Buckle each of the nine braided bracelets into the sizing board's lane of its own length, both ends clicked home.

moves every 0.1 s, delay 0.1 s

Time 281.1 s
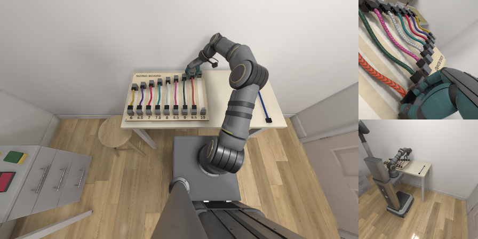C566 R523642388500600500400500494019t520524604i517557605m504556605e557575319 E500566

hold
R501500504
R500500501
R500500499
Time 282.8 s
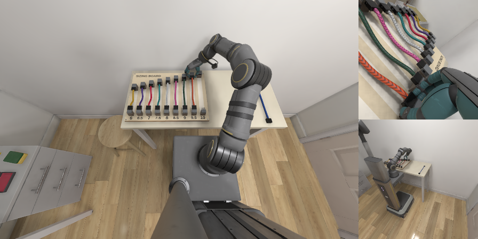C566 R523643387500600500400500495027t519519604i516559605m504558605e558573317 E500566

R501494498t497496500i500503500m500508501
R505488496t496496500i501503500m500509501
R516482489500498500500t495498500i501503500m500508501
R530479481500497500500t497499500m500501500
R543481472500496500500m500497500
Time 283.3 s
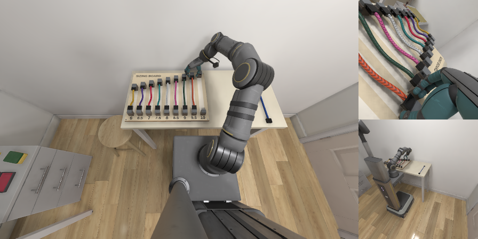C566 R524640386500600500400500495035t516516604i517562605m504566605e558571315 E500566

R551486467t499500500
R556492464499497500500
R557496463t499500500
R557499463
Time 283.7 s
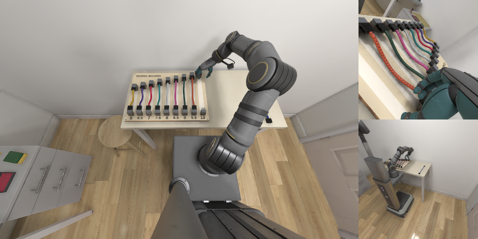C566 R540634375500600501400500491036t513515604i517564605m504564605e564563306 E500566

R557501463
R557502463
R558503463499501499500
R558503463
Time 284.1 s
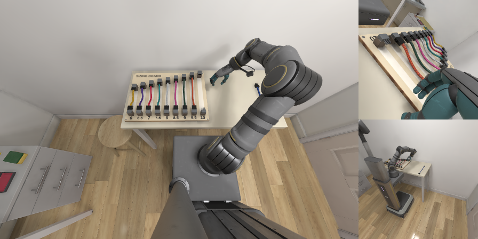C566 R559634362500600501401500490036t513515604i517564605m504564605e569559297 E500566

R557503463499502500500
R557503463500502500500
R557503463500503500500
R557503464
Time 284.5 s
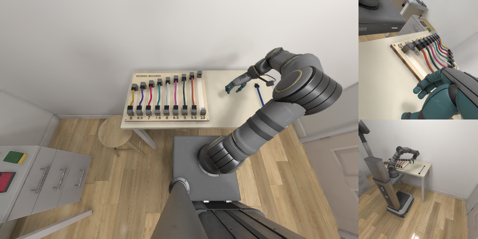C566 R579635349500600500400500492036t513515604i517564605m504564605e574557290 E500566

R557504464499503500500
R556504464
R557504463499503500500
R557503463
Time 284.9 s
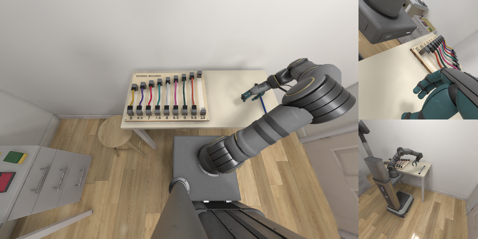C566 R598637337500600500400500495036t513515604i517564605m504564605e579559286 E500566

R556503464500503499500
R551503468
R544503472499502499500
R532502479
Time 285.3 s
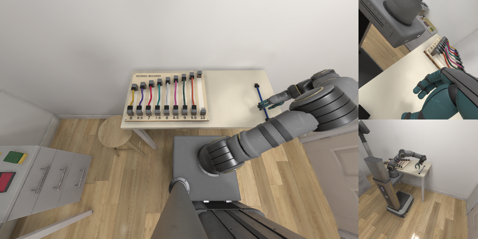C566 R617638324500600500400500498036t513515604i517564605m504564605e586564283 E500566

R521502486499501500500
R511500493500501500500
hold
hold
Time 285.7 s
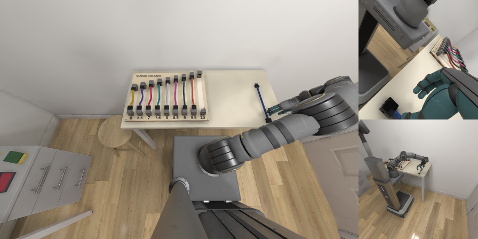C566 R626638319500600499400500499036t513515604i517564605m504564605e590568282 E500566

hold
R500506499
R500514497
R500526494
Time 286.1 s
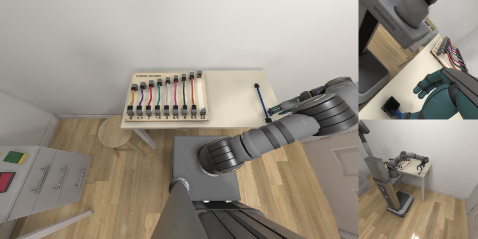C566 R627639318500600500400500500036t513515604i517564605m504564605e590568282 E500566

R499534493500501500500
R499533494
R499525496
R500514498
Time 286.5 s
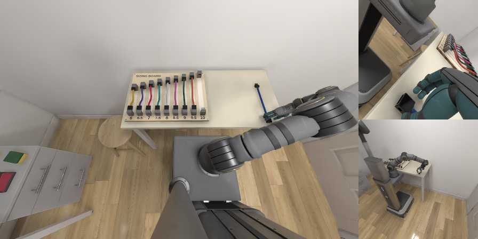C566 R627650316500600500400500500036t513515604i517564605m504564605e592571281 E500566

hold
hold
Rt500503500i500498500m500497500
Rt500505500i500496500m500495500
Ri500496500
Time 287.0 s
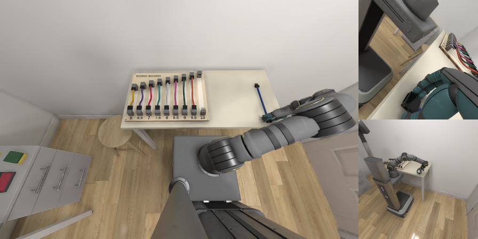C566 R627652315500600500400500500035t513516604i517563605m504563605e593572281 E500566

Rt500504500i500496500m500495500
Rt500504500i500496500m500495500
Rt500504500i500496500m500495500
Rt500505500i500496500m500495500
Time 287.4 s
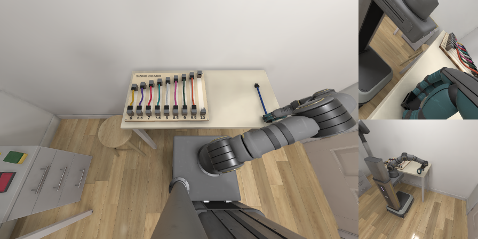C566 R627652315500600500400500500026t513519604i517559605m504558605e593572281 E500566

Rt500499500i500496500m500501500
Rt500505499i500498500m500498499
Rt501512497i500495498m500496498
Rt502519495i500491497m500493498
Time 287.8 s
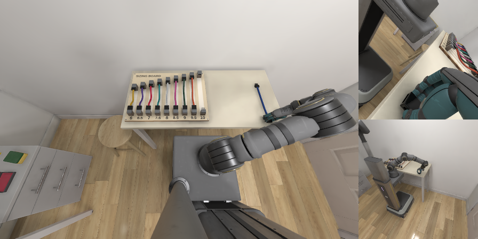C566 R627652315500600500400500500023t513520605i517556606m504556605e593572281 E500566

Rt502520494i500489497m500493498
Ri500489497
Rt501519494m500493497
hold
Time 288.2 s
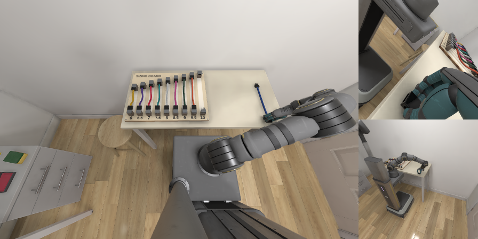C566 R627652315500600500400500500020t513522604i518555605m503555605e593572281 E500566

hold
R498494502
R496486505500501500500
R489474513500503499500
R482465521500505499500
R473459530500507500500
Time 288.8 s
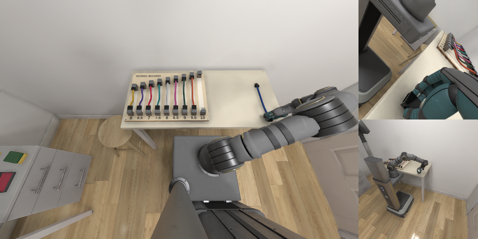C566 R625648317500600500400500502020t513522604i518555605m503555605e592570281 E500566

R467457536500509501500
R464458541501510501500
R462461543501510500500
R461463546500510500500
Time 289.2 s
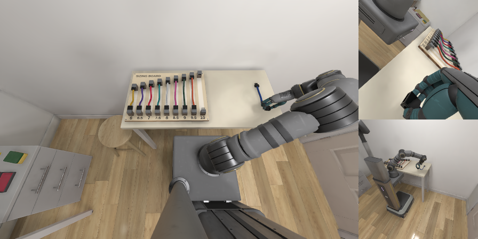C566 R617636326500600500400500510020t513522604i518555605m503555605e584562282 E500566

R460465546500510500500
R460466547500510501500
R460468547501509501500
R460468547501509501500
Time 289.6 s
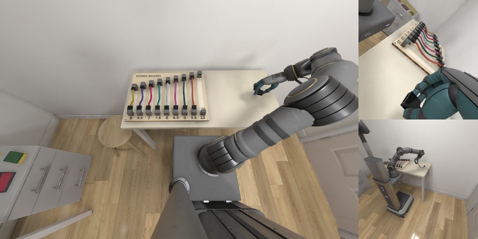C566 R604623342501600500402501521020t513522604i518555605m503555605e577557285 E500566

R460469548500509500500
R460468548500509500500
R460469548500509500500
R460469548501509500500
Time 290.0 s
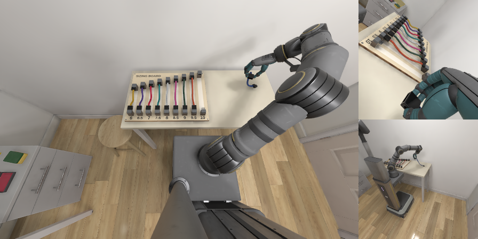C566 R589611360501600499406501533020t513522604i518555605m503555605e572556289 E500566

R460470547501509500500
R463473543501508500500
R468477538501507501500
R477483528
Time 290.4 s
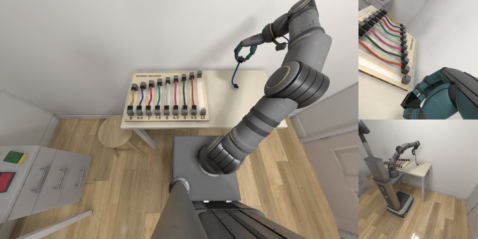C566 R575601376501600500409501542020t513522604i518555605m503555605e569558296 E500566

R485488519500503500500
R492494510500502500500
R496497503
R496500496501500500500
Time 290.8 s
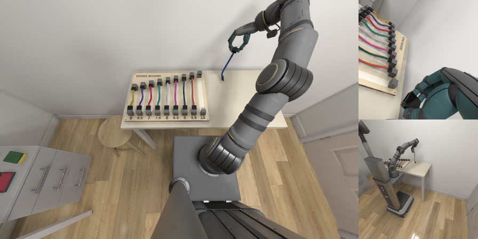C566 R569596384500600500411501546020t513522604i518555605m503555605e567561302 E500566

R492500489501498500500
R484502478500495500500i499488496
R476504467500494500500
R468510456500491500500
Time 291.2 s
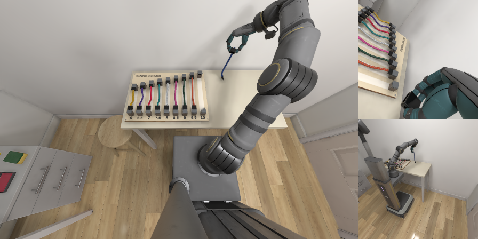C566 R566596381500600501411500545020t513522604i518555605m503555605e565557298 E500566

R464516451500490500500
R464523449500487501500
R465529451499486501500
R467535453499485501500
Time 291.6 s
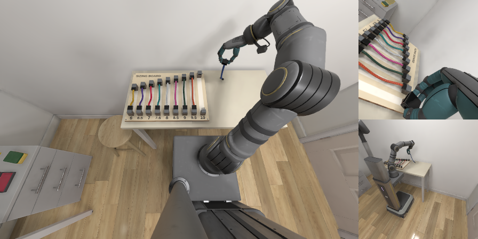C566 R555601366500600501406500535020t513522604i517555605m503555605e557548285 E500566

R469540456499485500500
R472545459499484500500
R475549462499485500500
R478553466499485500500
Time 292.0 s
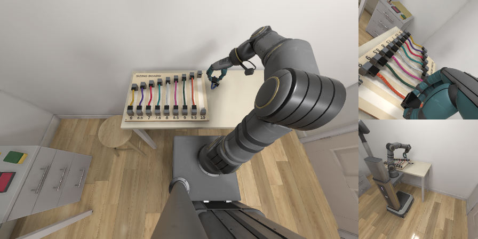C566 R544614350500600501402500518020t513522604i517555605m503555605e549544277 E500566

R481555470499486500500
R486552475500488500500
R490546481500491500500
R494535487500494500500
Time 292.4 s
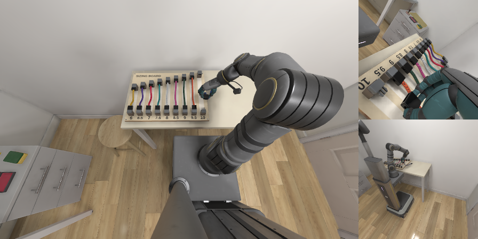C566 R537633339500600500400500501020t513522604i517555605m503555605e549544277 E500566

R496524492
R499512497500498500500
R500505499
hold
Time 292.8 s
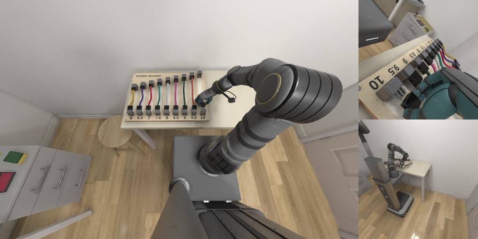C566 R535643335500600500400500496020t513522604i517555605m503555605e552546281 E500566

hold
hold
hold
hold
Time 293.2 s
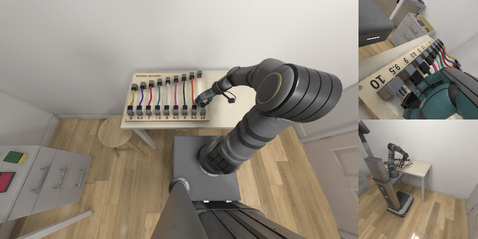C566 R535643335500600500400500495020t513522604i517555605m503555605e552546281 E500566

R501499501
hold
hold
hold
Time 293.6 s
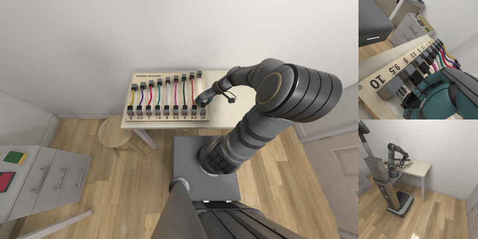C566 R535643336500600500400500495020t513522604i517555605m503555605e552546281 E500566

R501500497499500500500t501522492i500486495m501492497
R501500493499500501500t501525491i499484494m501490497
R501500489t502526491i499483494
R501500488t502526490
R501500488499502500500i500484494m500490496
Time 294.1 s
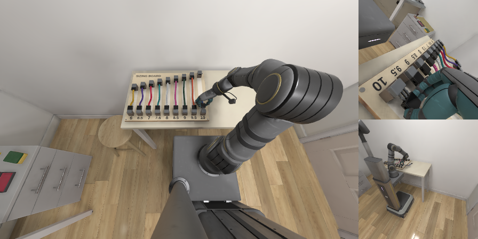C566 R535643334499600500400499495020t512522604i517555605m504555606e552545280 E500566

R502500488499503500500
R502499488499504500500
R503500487500504500500
R503500487500504500500
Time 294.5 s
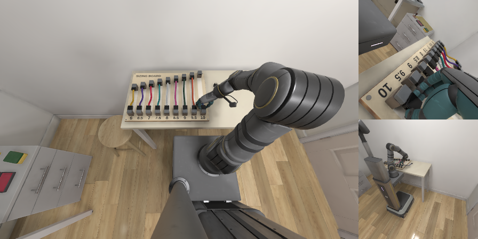C566 R536643330499600499400499498020t510523604i516555605m503556606e549544277 E500566

R503500486499503500500t508525491m501488495
R503500489499502500500
Rt508525491m500488496
hold
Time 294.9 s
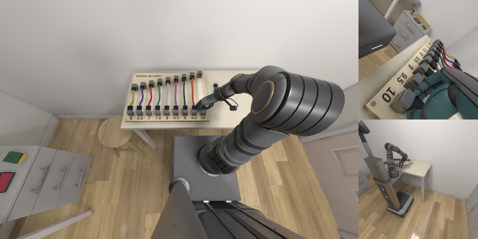C566 R536643327499600500400499503020t508524604i516556605m504557606e547543274 E500566

hold
hold
R501500498
R500500500
R499500502
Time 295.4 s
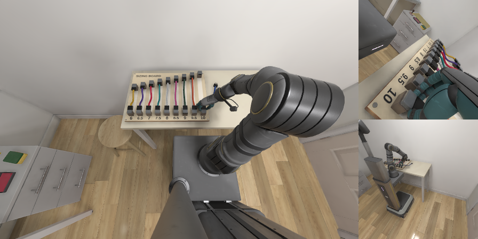C566 R536643327499600500400499503020t507524603i516557605m502557606e547543274 E500566

R499500503
R499500503
hold
hold
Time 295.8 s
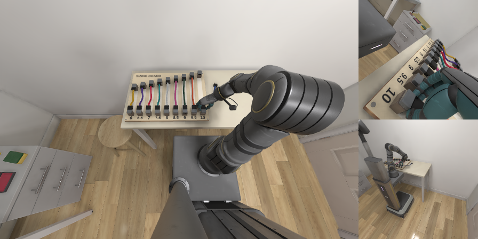C566 R535643328499600499400499503020t509523604i516556605m503556606e547544275 E500566

Rt504520493i500488496m501492496
Rt501507498i500496499m500497499
Rt500499500i500501500m500501500
Rt500499500i500502500m499502500
Rt500499500i500502500m500502500
Rt500499500i500502500m500503500
Rt500497500i500504500m500504500
Rt500497500i500502500
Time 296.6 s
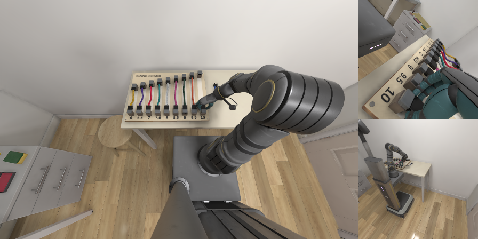C566 R535643328499600499400499503026t509520604i517558605m503559606e547544275 E500566

Ri499500500m500504500
Rt500499500i500499500
R500499501t501497500i500501500m500507500
R500494502t502497500i501503500m500508500
R502488506500501500500t503498500i501504500m500508500
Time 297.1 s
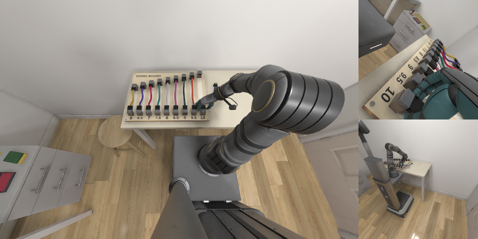C566 R535643328499600499400499503029t509517604i516560605m503560605e547544275 E500566

R509482519m500507500
R517480535500503500500m500499500
R524484549500504500500t501500500m500497500
R529491558500505500500m500496500
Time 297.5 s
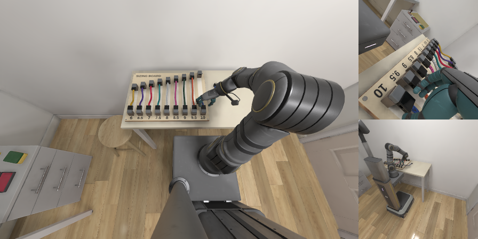C566 R538638334499600499400499504037t512515604i517563605m503568605e548544276 E500566

R531498561500507500500
R532503563501508500500
R533507563501510499500
R532508562501511499500
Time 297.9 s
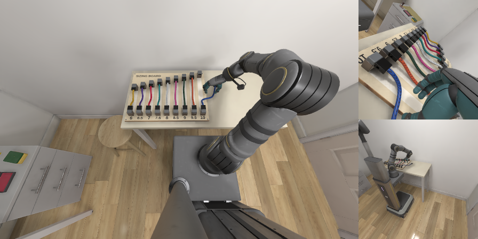C566 R546635351499600499400499510036t512515604i517564605m503564605e560550288 E500566

R530509556501512499500
R526508549501511499500
R520506536501508499500
R513504525501506500500
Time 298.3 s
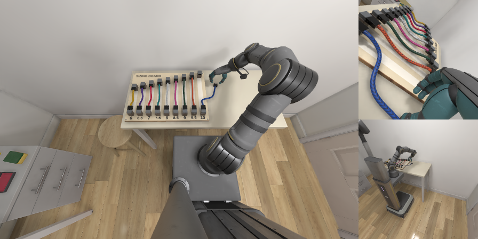C566 R557638371499600499402500522036t512515604i517564605m503564605e567560300 E500566

R507502513
hold
hold
hold
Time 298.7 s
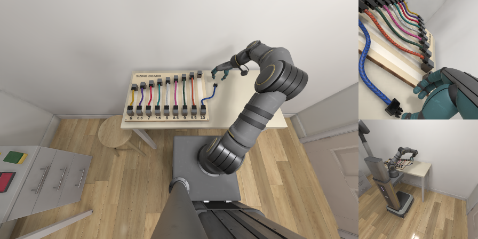C566 R561640379499600500404500529036t512515604i517564605m503564605e569565304 E500566

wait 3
R500499500
hold
hold
R499505498
R498512496
R497524493
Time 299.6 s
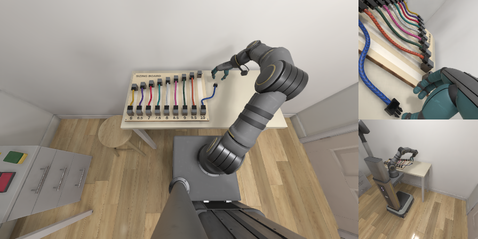C566 R561639379500600500404500529036t512515604i517564605m503564605e569564304 E500566

R497531492500501499500
R497530493
R498523496
R499513498
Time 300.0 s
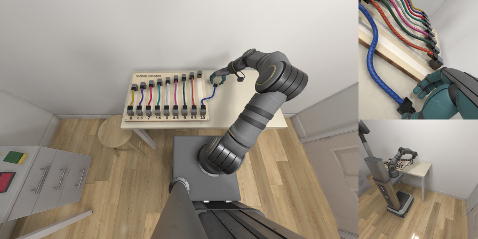C566 R560649377500600500404500529036t512515604i517564605m503564605e570565305 E500566

hold
hold
Rt500502500i500498500m500497500
Rt500504500i500496500m500495500
